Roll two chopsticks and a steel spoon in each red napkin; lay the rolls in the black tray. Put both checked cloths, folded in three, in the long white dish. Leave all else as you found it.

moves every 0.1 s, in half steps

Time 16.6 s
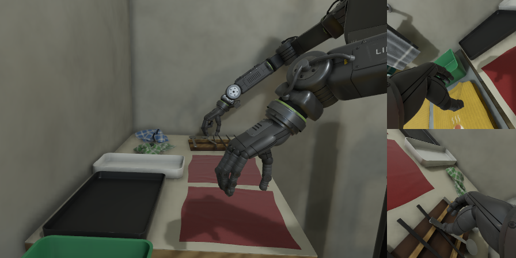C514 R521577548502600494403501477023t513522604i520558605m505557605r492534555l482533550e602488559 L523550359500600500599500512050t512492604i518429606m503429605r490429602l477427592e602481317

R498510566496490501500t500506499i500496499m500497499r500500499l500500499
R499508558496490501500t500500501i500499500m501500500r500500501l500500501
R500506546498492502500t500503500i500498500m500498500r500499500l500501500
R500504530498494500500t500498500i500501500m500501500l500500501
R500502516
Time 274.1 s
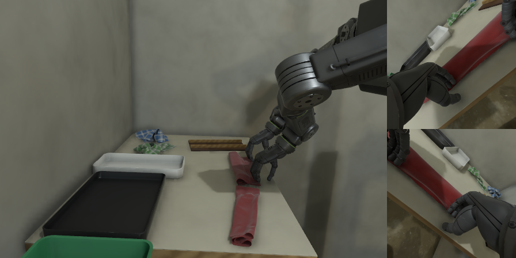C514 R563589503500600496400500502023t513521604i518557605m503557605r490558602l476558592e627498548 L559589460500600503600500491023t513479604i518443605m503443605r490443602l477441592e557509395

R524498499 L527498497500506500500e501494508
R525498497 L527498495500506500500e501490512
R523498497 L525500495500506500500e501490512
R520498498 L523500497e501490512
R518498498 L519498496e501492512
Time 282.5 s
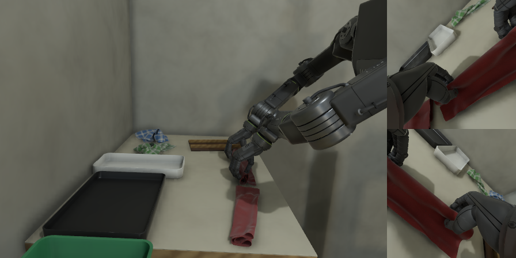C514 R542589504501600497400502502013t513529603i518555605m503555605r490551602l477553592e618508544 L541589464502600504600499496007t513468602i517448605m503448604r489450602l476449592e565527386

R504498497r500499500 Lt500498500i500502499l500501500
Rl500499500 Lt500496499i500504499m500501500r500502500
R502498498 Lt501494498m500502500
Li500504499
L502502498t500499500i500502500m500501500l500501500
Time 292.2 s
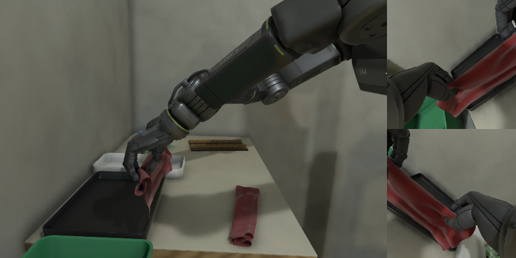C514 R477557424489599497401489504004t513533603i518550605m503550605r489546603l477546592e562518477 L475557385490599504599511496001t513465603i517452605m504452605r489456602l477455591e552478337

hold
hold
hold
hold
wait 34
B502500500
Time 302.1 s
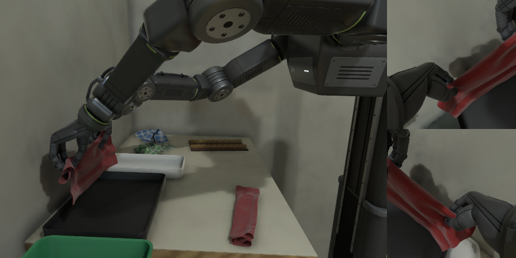C514 R435557436489599497401490504004t513533603i518550605m503550605r489546603l477546592e520518488 L433557396490599504599511496001t513465603i517452605m504452605r489456602l477455591e510478348

B504499500
hold
hold
hold
hold
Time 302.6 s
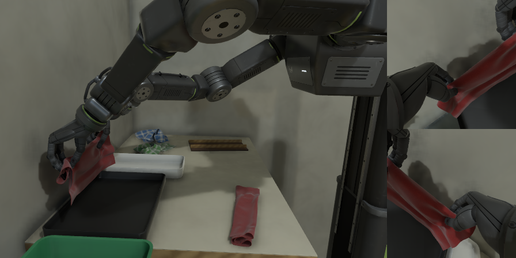C514 R434558436489599497401490504004t513533603i518550605m503550605r489546603l477546592e519518488 L432557397490599504599510496001t513465603i517452605m504452605r489456602l477455591e509478349

hold
hold
hold
hold
hold
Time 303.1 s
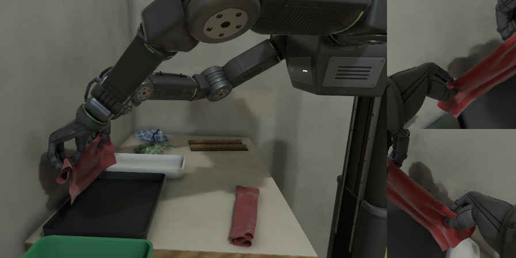C514 R434558436489599497401490504004t513533603i518550605m503550605r489546603l477546592e519518488 L432557397490599504599511496001t513465603i517452605m504452605r489456602l477455591e509479349

hold
hold
hold
hold
hold
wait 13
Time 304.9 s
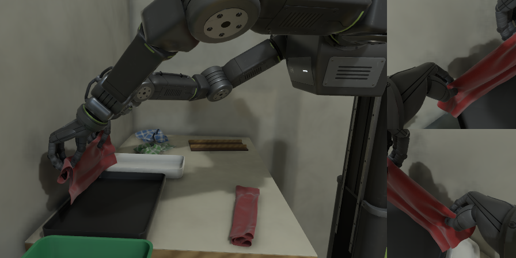C514 R434557436489599497401489504004t513533603i518550605m503550605r489546603l477546592e519518488 L432557396490599504599511496001t513465603i517452605m504452605r489456602l477455591e509478349

R502500502500500502500 L504500502500500502500
R502502502499500506500 L502502502499500506500
R502506502501500510500 L502506502501500510500
R502510502500500514500 L502510502500500514500
R501512504500502518500 L502514502500498516500
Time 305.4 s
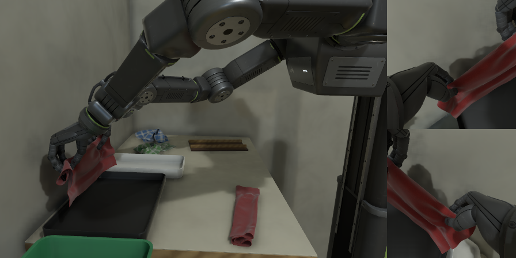C514 R434559436483599497401484504004t513533603i518550605m503550605r489546603l477546592e520519489 L432559397484599505599516496001t513465603i517452605m504452605r489456602l477455591e509481348

R501516504502502520500 L504516502500498520500
R501516504502502520500 L502516502501498522500
R502518502502500520500 L502516502501500522500
R502516502499500522500 L502518502501500522500
R500516502499500522500 L501518504501498522500
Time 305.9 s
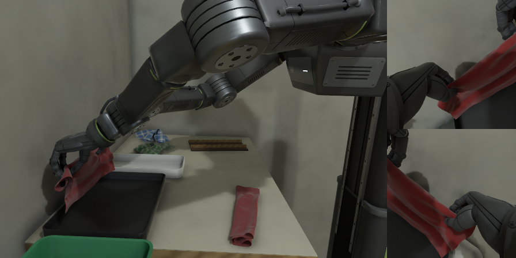C514 R433562437469595498405469505004t513533603i518550605m503550605r489546603l477546592e523524490 L431562397469595505595531497001t513465603i517452605m504452605r489456602l477455591e511489346

R501518504501502522500 L501518504499498522500
R501518504501502522500 L500516504501498522500
R501518504501500522500 L500516502501500522500e505534507
R500516502501500522500 L500516502501500522500
R500518504501500522500 L502518502499500522500
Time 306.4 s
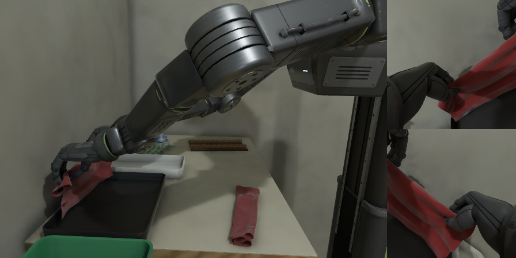C514 R432566437454589499411454505004t513533603i518550605m503550605r489546603l477546592e527528490 L430566397454589505589546498001t513465603i517452605m504452605r489456602l477455591e513497346

R500516504499502522500 L501518504500498520500
R502516502500502520500 L501516504500498520500
R502514502500500518500 L502514502502498518500
R502510502500500514500 L502510502502500514500
R502508502501500510500 L502508502501500510500
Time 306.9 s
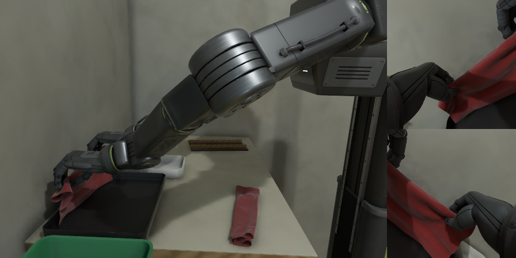C514 R431569437443582499418443505004t513533603i518550605m503550605r489546603l477546592e530531488 L429569398443582505582557499001t513465603i517452605m504452605r489456602l477455591e514504348

hold
L504500502500500504500
R502498502500500502500
hold
L502498500
hold
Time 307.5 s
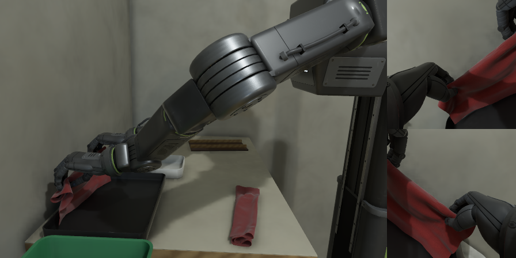C514 R431570437441581499419441505004t513533603i518550605m503550605r489546603l477546592e530532488 L429570398441581505581559499001t513465603i517452605m504452605r489456602l477455591e515505348

hold
hold
hold
hold
hold
R504498500
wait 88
R502502502 L504502502
R504506502 L504506502
R508512503 L506514501
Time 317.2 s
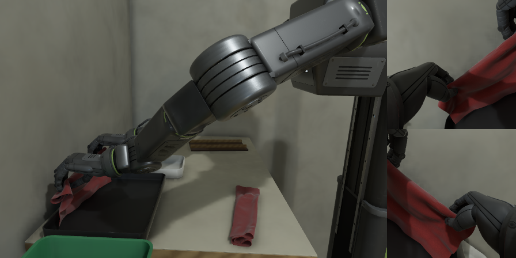C514 R431571437441581499419441505004t513533603i518550605m503550605r489546603l477546592e530532488 L430571398441581505581559499001t513465603i517452605m504452605r489456602l477455591e515505348

R512516501 L508518501
R516516502 L514518500
R522512501 L520516500
R526508501 L524512499
R528506501 L526510499
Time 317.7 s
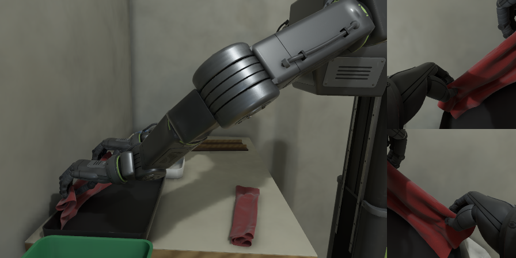C514 R434574437441581499419441505004t513533603i518550605m503550605r489546603l477546592e532534488 L432574398441581505581559499001t513465603i517452605m504452605r489456602l477455591e516508348

R526506501e507506511 L528508499
R526506501 L528508499
R526508499 L528508499e502500496
R526508501 L526506499
R522504501 L524504501
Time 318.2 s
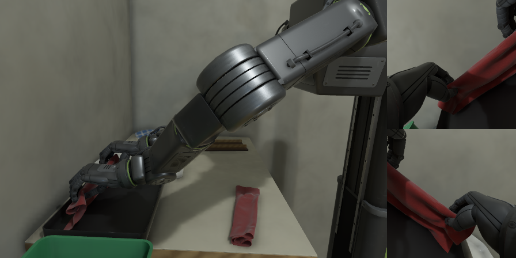C514 R440576437441581499419441505004t513533603i518550605m503550605r489546603l477546592e535536491 L438576397441581505581559499001t513465603i517452605m504452605r489456602l477455591e517508346

R518502500 L518504502
L512502501
R506500501
hold
hold
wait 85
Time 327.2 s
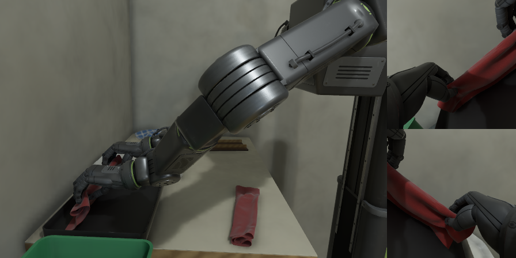C514 R441576437441581499419441505004t513533603i518550605m503550605r489546603l477546592e536536492 L440577397441581505581559499001t513465603i517452605m504452605r489456602l477455591e518509346

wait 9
R504500502500500498500
R506500503500500496500 L506500501500500496500
R510502501501500494500 L510500501499500494500
R512504501499500492500 L512502501499500490500
R514504502499500490500 L512502501499500490500
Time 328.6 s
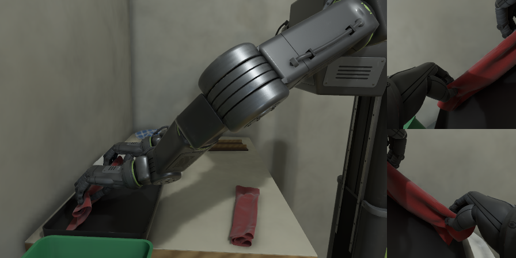C514 R443577437444583499417444505004t513533603i518550605m503550605r489546603l477546592e536536492 L441578397445583505583556499001t513465603i517452605m504452605r489456602l477455591e518508345

R512504501499500488500 L512504501499500488500
R512506501499500488500 L512504501499500488500
R512506501500500486500 L512506499500500486500
R512506501500500486500 L512506501500500486500
R512506499500500486500 L512504501500500486500
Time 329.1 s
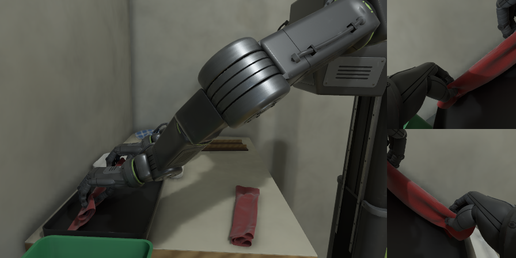C514 R445579437453588499412453505004t513533603i518550605m503550605r489546603l477546592e536536493 L443579397453588505588547499001t513465603i517452605m504452605r489456602l477455591e518507344

R512506501500500484500 L512504501498500484500
R510506501500500484500 L512504501498500484500
R510506501500498482500 L512506501498500482500
R510508501498498482500 L510506501500500482500
R510508501498500482500 L510506501500502482500
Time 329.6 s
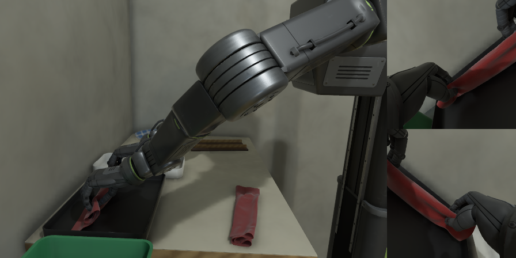C514 R447581437464593498407464504004t513533603i518550605m503550605r489546603l477546592e535536493 L446581397465593504593536498001t513465603i517452605m504452605r489456602l477455591e517504344

R510508501498500480500 L510506501500502480500e487480506
R510508499499500478500 L508508501499502478500
R506508501499498476500 L506508501499500476500
R502508500499498476500 L502508500499500474500
R500508502499500474500 L500508500499500474500
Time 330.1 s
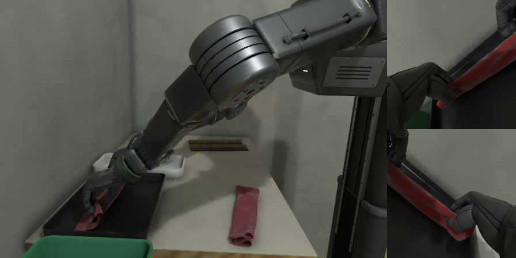C514 R448583437481598497402481504004t513534603i518550605m503550605r489546603l477546592e533534492 L447584397481598504598519498001t513465603i517452605m504452605r489456602l477455591e514500345

R498508502499500474500e474476485 L498508502497500473500
R496506501499500474500 L496506501497502473500
R496506501499500474500 L496504501497502473500
R494506501499500474500 L494504501499500474500
R494506501499498474500 L494506501499500474500
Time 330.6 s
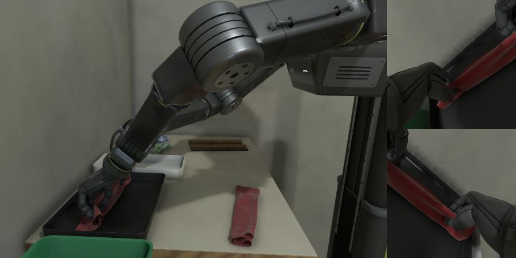C514 R448585437498600497400498504004t513534603i518550605m503550605r489546603l477546592e528529489 L446585397499600503600501497001t513465603i517452605m504452605r489456602l477455591e510495350

R492506501499498474500 L492506501499500474500e483494536
R488504503499498474500 L490506501499500474500e488500535
R488504503499500476500 L488506503499500476500e489508537
R486504502499500478500 L486506502499500478500
R488504503498500480500 L486504502498502480500
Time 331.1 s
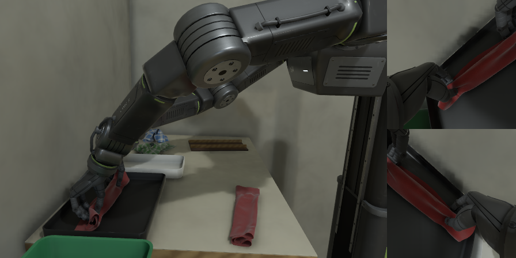C514 R445587437519598496402519503004t513534603i518550605m503550605r489546603l477546592e522522480 L444587397519598503598481497001t513465603i517452605m504452605r489456602l477455591e507494357

R488502503500500484500 L488504503500502482500
R490500501500500486500 L492504501500500486500
R492498501499500490500 L494504501499500490500
R498498502501500494500 L498504502499500494500
hold
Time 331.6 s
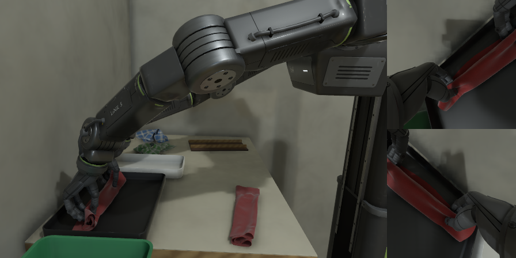C514 R443588437528596496404528503004t513534603i518550605m503550605r489547603l477546592e518513468 L442587397528596502596473496001t513466603i517452605m504452605r489456602l477455591e507497362

hold
hold
hold
hold
hold
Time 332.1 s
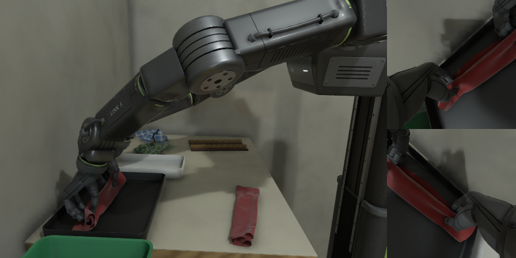C514 R443588437528596496404528503004t513534603i518550605m503550605r489547603l477546592e518512467 L442587397528596502596472496001t513465603i517452605m504452605r489456602l477455591e507498363

hold
hold
hold
hold
hold
hold
